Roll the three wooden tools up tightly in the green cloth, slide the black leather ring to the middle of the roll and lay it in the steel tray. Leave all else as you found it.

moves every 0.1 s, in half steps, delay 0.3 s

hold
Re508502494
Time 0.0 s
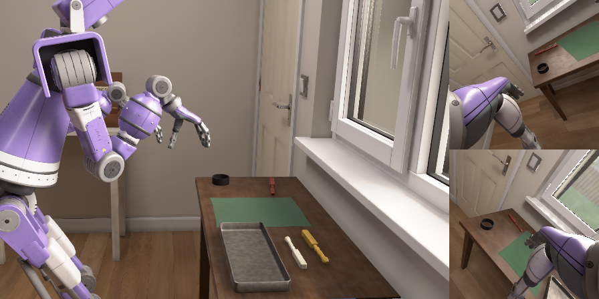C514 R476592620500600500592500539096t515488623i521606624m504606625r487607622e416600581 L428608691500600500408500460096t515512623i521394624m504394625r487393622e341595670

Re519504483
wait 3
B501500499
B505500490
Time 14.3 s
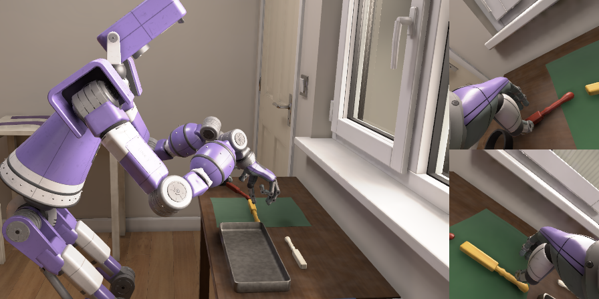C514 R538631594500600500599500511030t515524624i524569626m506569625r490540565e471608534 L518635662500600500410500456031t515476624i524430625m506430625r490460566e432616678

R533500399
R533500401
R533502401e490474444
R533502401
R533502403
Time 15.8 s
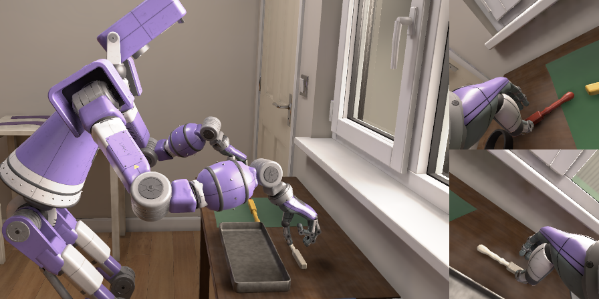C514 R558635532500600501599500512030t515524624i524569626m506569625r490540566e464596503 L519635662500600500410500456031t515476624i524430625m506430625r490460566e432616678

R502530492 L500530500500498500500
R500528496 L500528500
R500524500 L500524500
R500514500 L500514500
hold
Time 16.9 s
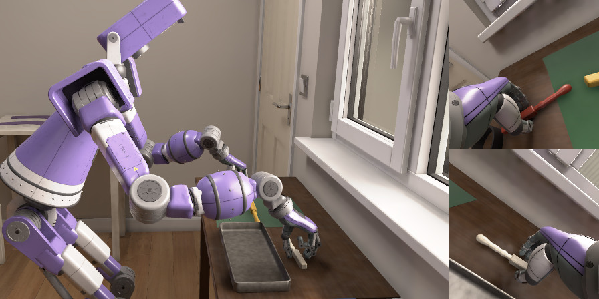C514 R558643530500600500599500513031t515523624i524570626m507570625r490540566e463598504 L519643662500600500410500456031t515476624i524430625m506430625r490460566e429618676

Rt500504500i500494500m500495500 Li500505500m500505500
Rt500504500i500494500m500495500 Lt500497500i500505500m500505500
Rt500500499i500498500m500495500 Lt500497500i500506500m500505500
Rt500502499i499497499m500499499 Lt500501500i500504500m500501500
Rt501508498i499496499m500498499 Lt500495499i499502499m500502499
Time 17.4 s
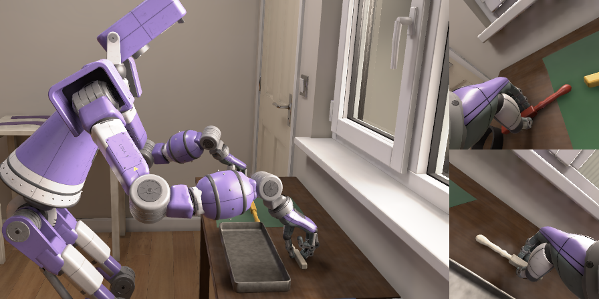C514 R558643530500600500599500513015t515531625i524560626m507561626r490540566e463598504 L519643662500600500410500456016t515470624i524439626m506439626r490460566e429618676

Rt501514497i499494498m499497498r500500497 Lt501489497i499504498m500504498r500500497
Rt502517495i499492497m499494497 Lt501484495i499505497m500506497
Rr500500497 Li499506498r500500497
Ri498491497m500493497r500500497 Lt501486496i499507498m500507497r500500497
Li498508498r500500497
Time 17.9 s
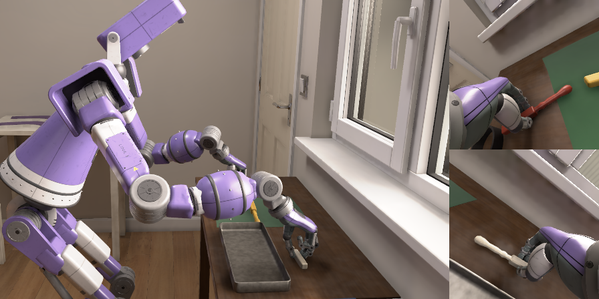C514 R558643530500600500599500513013t515532624i524559626m506560625r490540564e463598504 L519643662500600500410500456014t515469624i524440625m506440626r490460564e429618676

Rr500500497 Lm499508497
Lr500500497
R500492500r500501497 L500490500
R500476500 L500470500
R498460506 L506454490500504500500m500507497r500499498
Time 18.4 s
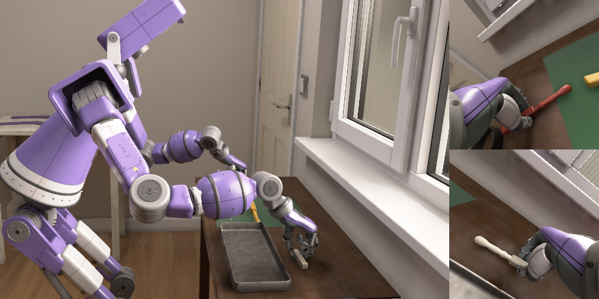C514 R558643530500600500599500513012t515533624i524559626m506560625r490540560e463598504 L519643662500600500410500456013t515469624i523440626m506440625r490460560e429618676

R491448518r500501498 L517448469500508500500
R481454541 L528460441500514500500
R468472565502502500500 L539478417500518500500r500499499
R459492579r500502499 L545494406500522502500
R457496586 L549498402500524500500e557488456
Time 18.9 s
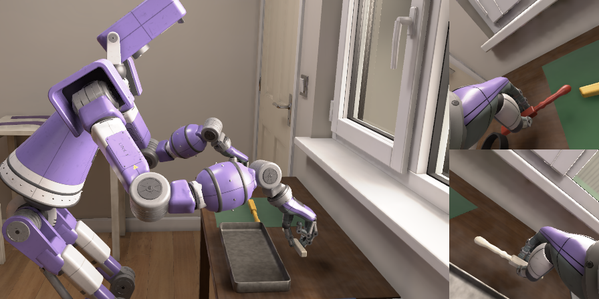C514 R557634533500600500599500513012t515533624i524559626m506560625r490541557e463597503 L521634658500600500409500459013t515469624i523440626m506441625r490459557e433617676

R459496583 L549498402500524500500r499498499e555486456
R461496581500502500500 L550498398498524500500e557478462
R466496567 L549502400498522498500e561466478
R476496549 L545514406498516498500e555466480
R485498531500500502500 L535528425500510500500e537480471
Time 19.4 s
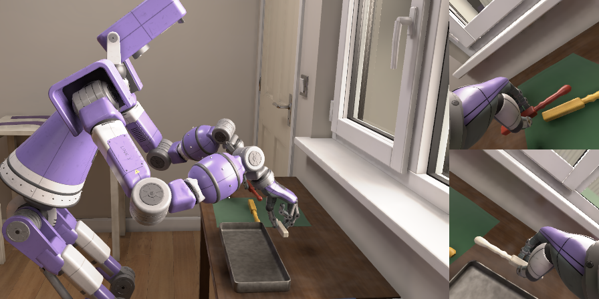C514 R546631556500600500599500512012t515533624i524559626m506560625r490544555e463602509 L534632630499600500402499481013t515469624i523440626m506441625r490457555e451613662

L524538451
L513542478
L504540494498500498500
L500526500
L498512500
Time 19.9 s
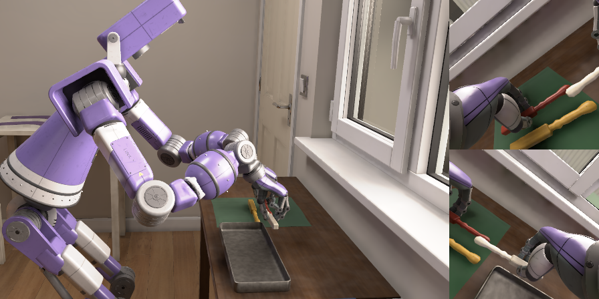C514 R542631563500600500599500511012t515533624i524559626m506560625r490544555e464604512 L542639613499600501401499489013t515469624i523440626m506441625r489456555e459609655

hold
L500500500
hold
Lt500493498i500504499m500503499
L500498500t501500500i500500501m500501500
L500496500t500501500i500499500m500499500
L502494502t500501500i499498500m500498500
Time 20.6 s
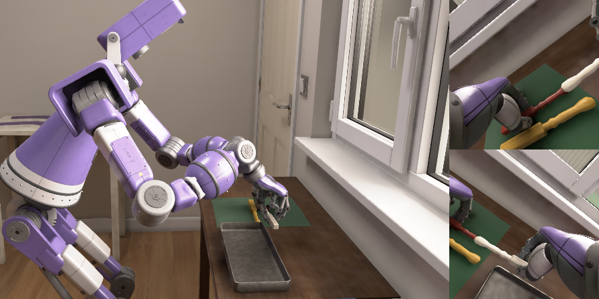C514 R542631563500600500599500511012t515533624i524559626m506560625r490544555e464604512 L542643613500600500401500489013t515469624i523440626m506441625r489456555e458610655

L506490502t500502499i500498499m500497499
L508482502t500502500i500497500m500497500
L508478500t500508500i500490500m500491500r500502504
L506474500t500513501i500486500m500486500r500501505
L502478500t499517501i500483500m500482500r500501505
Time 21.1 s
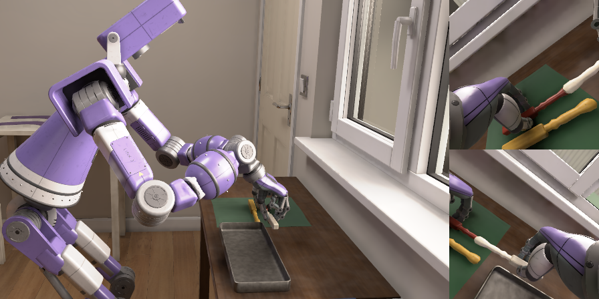C514 R542631563500600500599500511012t515533624i524559626m506560625r490544555e464604512 L543641613500600500401500489018t516471624i523438626m507438625r489456555e459609655

L498484498t499518500i500482500m500482500r500501506
L492490498t500514500i500486500m500486500
L488494498t500508499r501501504
L484498499r501501503
L482500499
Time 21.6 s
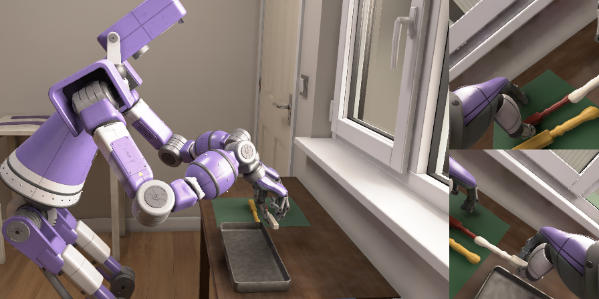C514 R542631563500600500599500511012t515533624i524559626m506560625r490544555e464604512 L543636613500600500401500489054t515489625i523419626m507419626r489458561e461608655

L482500499
L484502499
L486504498
L490508498
L494512498
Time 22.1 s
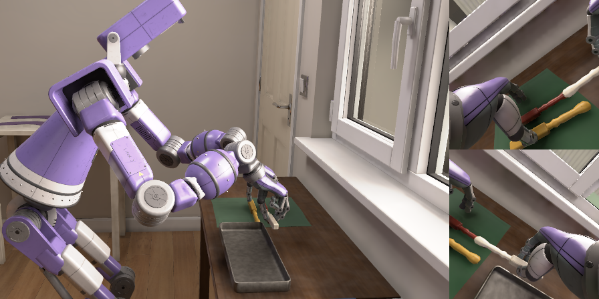C514 R542631563500600500599500511012t515533624i524559626m506560625r490544555e464604512 L539635613500600500401500489070t515496624i523411626m507411625r490460566e459609656

L498516500
L498520500
L500524500
L500522500
L500518500
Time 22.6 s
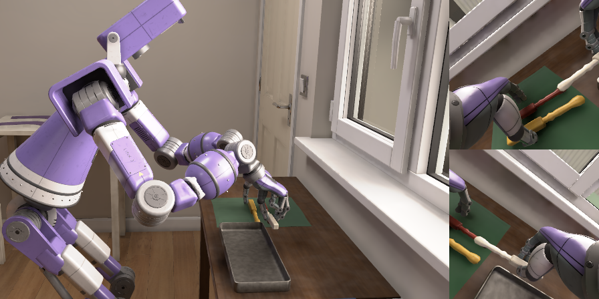C514 R542631563500600500599500511012t515533624i524559626m506560625r490544555e464604512 L537638612500600500401500489070t515496624i523411626m507411625r490460566e456611656

L500512500
hold
hold
hold
Lt500493501i500503500m500505500
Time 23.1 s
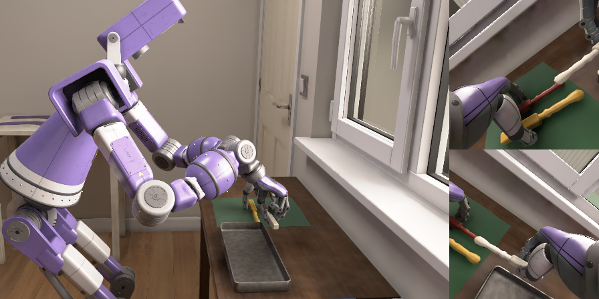C514 R542631563500600500599500511012t515533624i524559626m506560625r490544555e464604512 L537643612500600500401500489070t515496624i523411626m507411625r490460566e455612656

hold
Lm500505500
Lt500497500i500503500m500505500
Lm500505500
Lt500498500i500503500m500505500
Lt500497500i500503500m500505500
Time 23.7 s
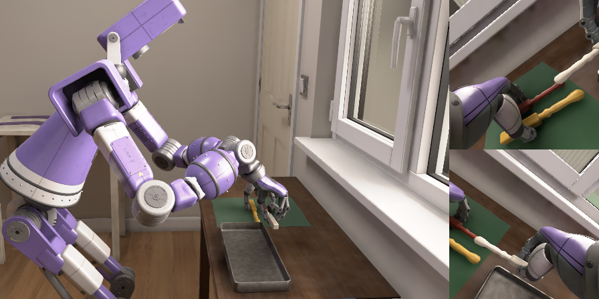C514 R542631563500600500599500511012t515533624i524559626m506560625r490544555e464604512 L537643612500600500401500489059t515490625i523414626m507416626r490460566e455612656

Lt500497500i500504500m500505500
Lt500497500m500505500
Lt500496500i500504500m500506500
Li500505500m500506500
Lt500496500i501505500m500506500
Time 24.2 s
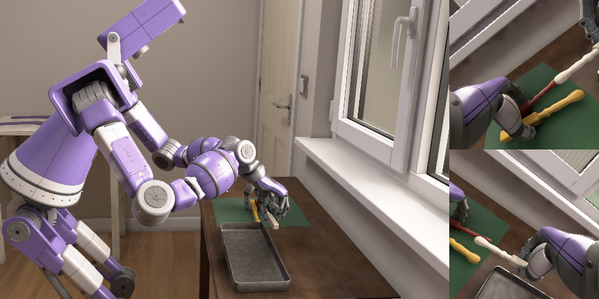C514 R542631563500600500599500511012t515533624i524559626m506560625r490544555e464604512 L537643612500600500401500489051t515487625i523419626m507423626r490460566e455612656

Lt500496500i501506500m500506500
Lt500495500i500506500m500506500
Lt500494500i500507500m500506500
Lt500499499i500507499m500501499
Li500507499
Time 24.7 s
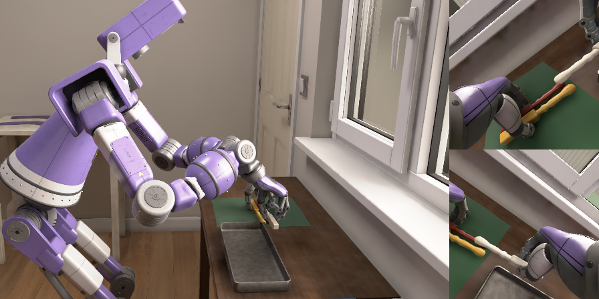C514 R542631563500600500599500511012t515533624i524559626m506560625r490544555e464604512 L537643612500600500401500489038t515482625i524426626m507432626r490460566e455612656

Lt500496499i500502500m500503499
Lt500490499i499502500m500505499r500500499
Lt501484498i499504499m500507498r500500497
Lt502481497i499507498m499509497
Lr500500497
